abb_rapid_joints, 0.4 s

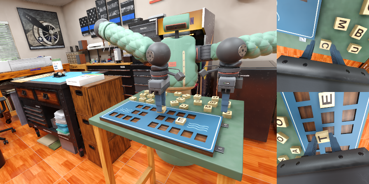R joints 119 25 -126 89 -61 70 -23, 857 -93 58, -1 0 -100, 96 -27 -1, 35. L joints 101 38 -98 95 98 -87 -55, 830 151 48, 0 -1 -100, -93 37 -1, 46. Torso joints 509. Base. Camera 1390 -44 297, -92 -24 -30, -22 97 -10
T_ROB_R: MoveAbsJ [119.5,24.6,-125.9,88.9,-61.2,70.4,-23.4], vmax, fine, tool0;
T_ROB_R: g_MoveTo 35.0;
T_ROB_L: MoveAbsJ [100.8,38.2,-97.8,95.4,97.7,-87.4,-55.1], vmax, fine, tool0;
T_ROB_L: g_MoveTo 46.0;
Set_torso [508.6];
Set_base [0.0,0.0,0.0];

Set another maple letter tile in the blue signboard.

T_ROB_R: MoveAbsJ [118.9,23.4,-126.8,86.1,-60.9,70.0,-18.3], vmax, fine, tool0;
T_ROB_R: g_MoveTo 23.7;
T_ROB_L: MoveAbsJ [100.5,39.7,-97.8,96.7,97.5,-87.6,-55.4], vmax, fine, tool0;
Set_base [0.1,-0.1,0.0];
